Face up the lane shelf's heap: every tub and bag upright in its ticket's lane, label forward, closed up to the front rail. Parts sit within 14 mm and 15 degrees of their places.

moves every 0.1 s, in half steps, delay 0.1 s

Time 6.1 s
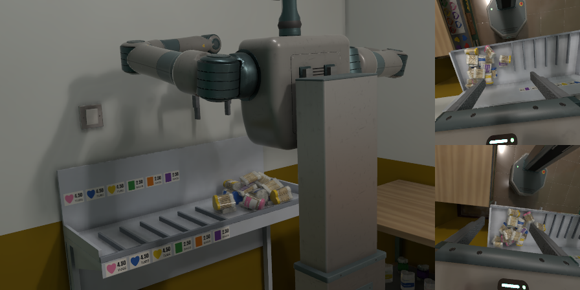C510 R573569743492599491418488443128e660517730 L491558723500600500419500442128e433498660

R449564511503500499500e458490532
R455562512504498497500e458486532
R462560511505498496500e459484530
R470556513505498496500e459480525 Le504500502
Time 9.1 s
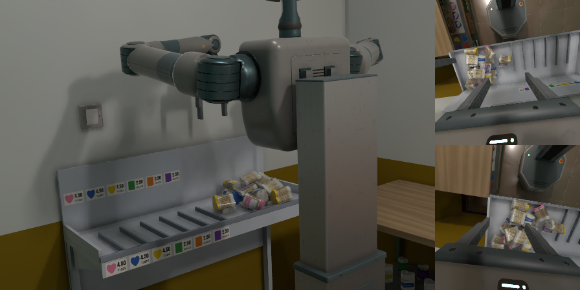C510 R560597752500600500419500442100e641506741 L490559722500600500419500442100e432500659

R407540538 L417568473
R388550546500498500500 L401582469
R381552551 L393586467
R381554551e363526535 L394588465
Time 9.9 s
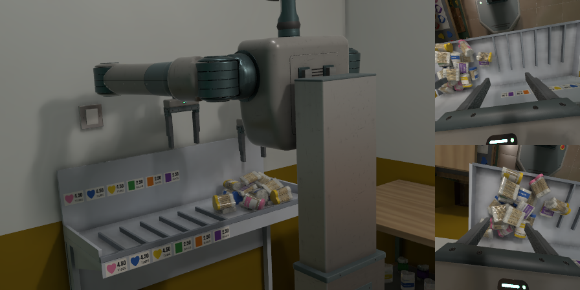C510 R527612767501600499419500441100e604512752 L458586713500600500419500442100e413515641

L397584467
L413572471
L433556477
L458534484
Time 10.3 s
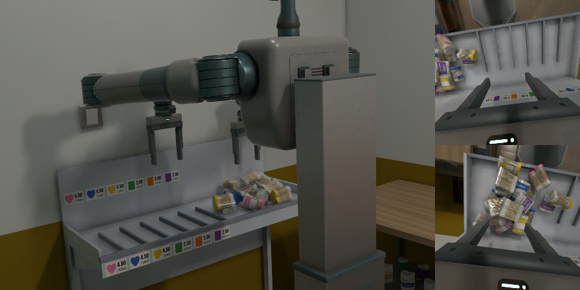C510 R524613768501600500419500441100e601513752 L444599709500600500419500441100e407522632

hold
hold
L499500497
hold
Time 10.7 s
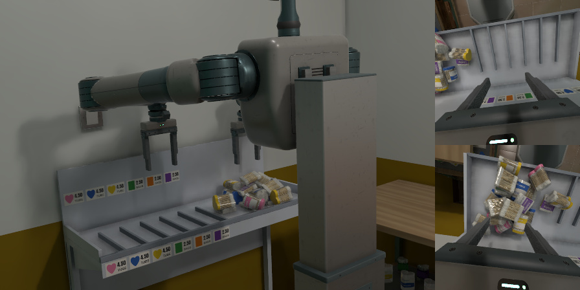C510 R524613768500600500419500441100e601513752 L441601708500600500419500441100e406523630

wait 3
L502496496
R501496498
L503496495
hold
R502498496
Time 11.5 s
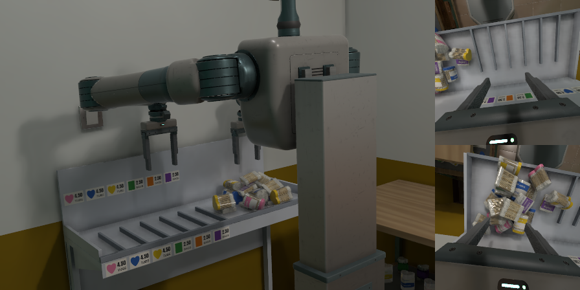C510 R524613768500600500419500441100e601513752 L441601708500600501419500441100e406523630

hold
L499498497
R498500492502506501500
R492502482502518501500
R483506464502534501500
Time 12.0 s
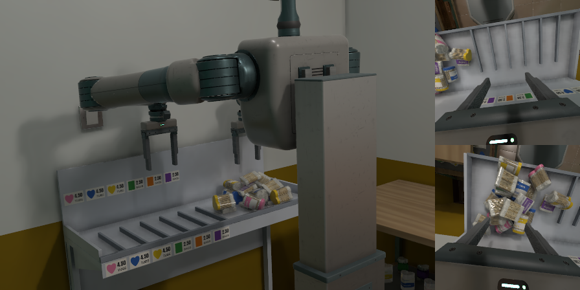C510 R524613768500600500419500442100e601513752 L441601708500600500419500441100e406523630

R475510445502554501500
R467516432502568501497
R463518425504578502500
R462518420503582504497
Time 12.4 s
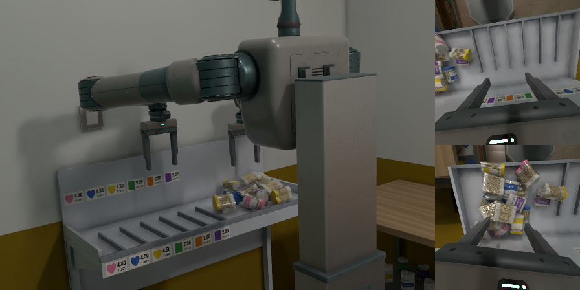C510 R520615760500600502405500468097e598514752 L441601708500600500419500441100e406523630

R462518420503582504500
R462518420503584504497
R462520420501584503500
R463520418500584504497e447526496
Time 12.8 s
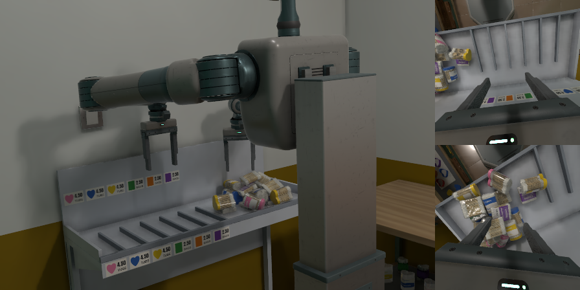C510 R514619748499600504401499513091e591517752 L441601708500600500419500441100e406523630

R462520420502584505500e446524495
R462518420502584505497
R463520421502584505500
R463518421501582507497
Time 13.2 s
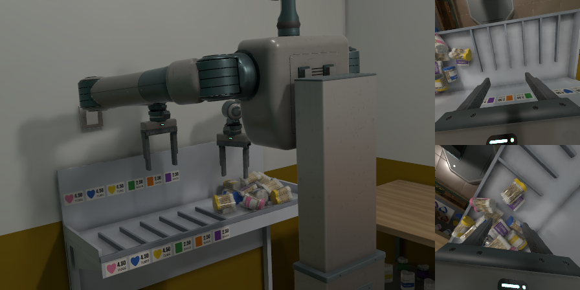C510 R507622735499600505417496556085e583521751 L441601708500600500419500441100e406523630

R462518423501582507500
R467516427501574507497
R473514440502562505500
R482508458502544505497
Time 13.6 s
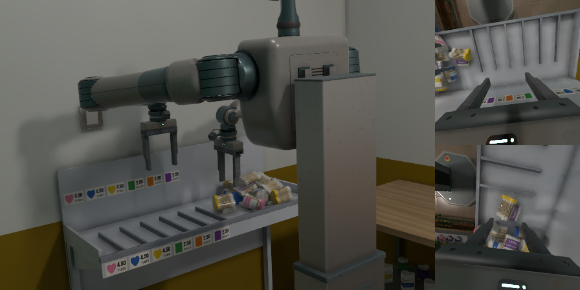C510 R501625724497600507449493586079e576528749 L441601708500600501419500441100e406523630

R490504476501526503500
hold
hold
R501498498
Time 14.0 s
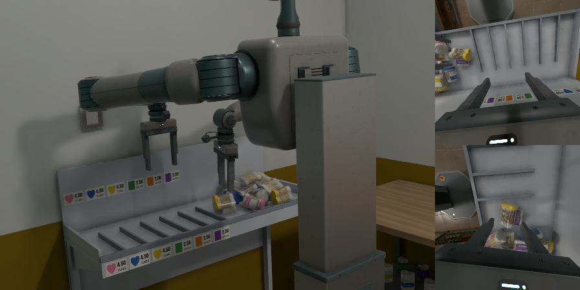C510 R500626720497600508463492592076e574530749 L441601708500600501419500441100e406523630

hold
R501502498500500500497
R501514498
R501532498501500498500
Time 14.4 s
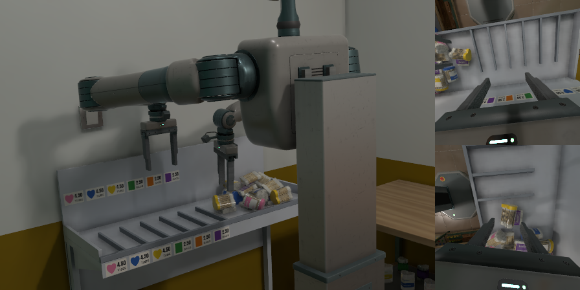C510 R499627720497600508463492593073e574530749 L441601708500600501419500441100e406523630

R501556498e484530491
R500574500
R501576503
R501568503
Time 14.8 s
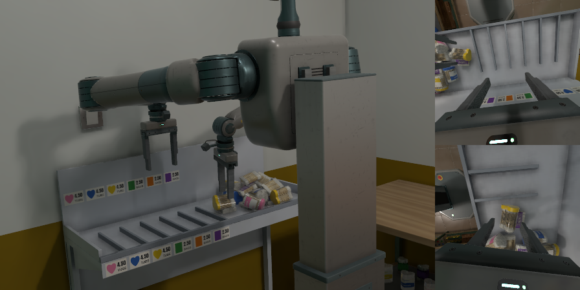C510 R499637720498600508463492593073e571536747 L441601708500600501419500441100e406523630

R501552503
R502536501502500501497
R500520500
R501508498502500501497
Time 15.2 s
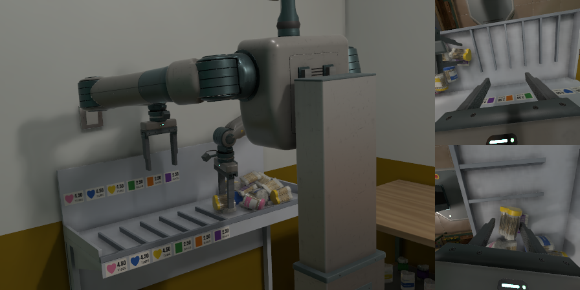C510 R499645721498600508463492593070e571540746 L441601708500600501419500441100e406523630

R501502498500500500500
R501500498500500500497
hold
R501498498500500500497
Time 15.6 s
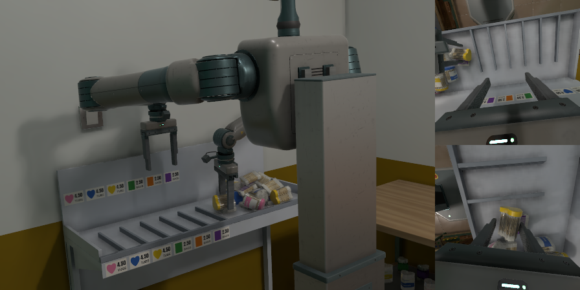C510 R499645721498600508463491593064e571541746 L441601708500600501419500441100e406523630

hold
R501498498500500500497
hold
R501498498500500500497
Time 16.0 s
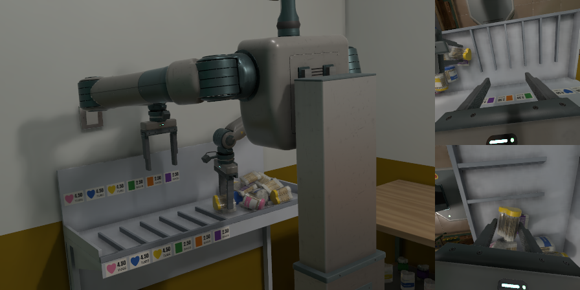C510 R499645721498600508463492593058e571541746 L441601708500600501419500441100e406523630

hold
R502498496500500500497
hold
L505498498
R503494499500500500497 L515494501504492493500
R503488499 L531490506509482484500
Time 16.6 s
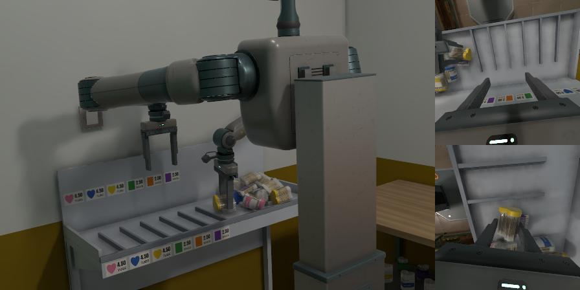C510 R499645720498600508463492593056e571541746 L441601708500600501420501441100e406523630

R501476498 L553484511514468471500
R501462498 L573478517519458460500
R499442497497498505500 L587474520521450452500
R496424500493496510500 L595472522521448445481
